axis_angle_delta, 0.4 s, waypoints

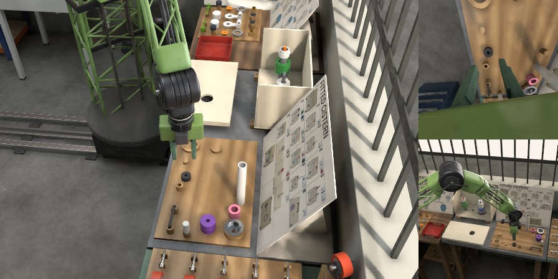R 963 -266 902, 0 0 -100, 54 84 0, 42. Base. Camera 1701 -682 1819, -58 40 -71, 58 82 -2

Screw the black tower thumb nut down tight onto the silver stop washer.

position: 0.0 0.0 -9.1; rotation: -0.39 -0.49 0.78 0.2
base: 0.0 0.0 0.0
